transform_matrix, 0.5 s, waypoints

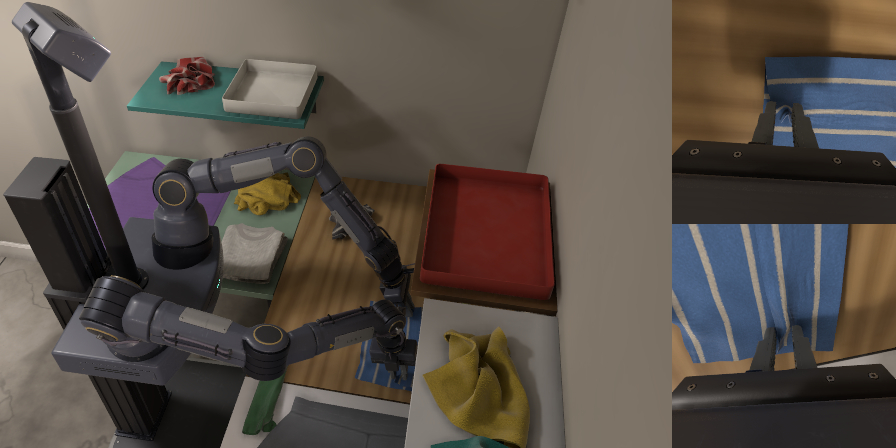R 669 -49 770, 18 -1 -98, 98 -5 18, 18. L 677 160 773, 38 -2 -93, -6 -100 0, 18. Base. Camera 681 -927 2154, -13 70 -70, 99 16 -2
right matrix: 0.054 0.983 0.176 0.669 0.999 -0.052 -0.014 -0.049 -0.004 0.176 -0.984 0.770; gripper: 0.018
left matrix: 0.923 -0.060 0.379 0.677 -0.057 -0.998 -0.020 0.160 0.379 -0.003 -0.925 0.773; gripper: 0.018
base: 0.000 0.000 0.000

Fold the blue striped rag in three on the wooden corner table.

right matrix: 0.054 0.985 0.167 0.650 0.999 -0.053 -0.010 -0.052 -0.001 0.167 -0.986 0.778; gripper: 0.021
left matrix: 0.927 -0.121 0.356 0.672 -0.120 -0.992 -0.025 0.174 0.356 -0.019 -0.934 0.780; gripper: 0.022
